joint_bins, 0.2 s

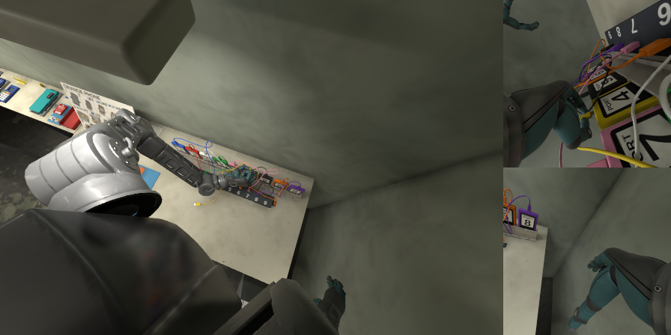R joints -54 12 4 142 5 -52 9, 251 -265 257, -1 0 -100, 100 0 -1, 96, tips 15 -12 123, 21 106 124, 4 106 125, -13 107 122. L joints 1 54 -77 93 -103 -61 62, 348 254 174, 95 29 -13, -30 95 -5, 0, tips 14 -37 105, 18 -57 109, 7 -45 62, -10 -44 56. Torso joints 694. Base. Camera 191 42 970, 19 25 -95, 80 -59 0

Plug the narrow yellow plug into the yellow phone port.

128 128 128 128 128 128 128 255 128 128 128 128 128 128 128 128 128 128 128 128 123 118 133 123 134 116 113 0 128 128 128 128 128 128 128 128 128 128 128 128 128 128 128 128
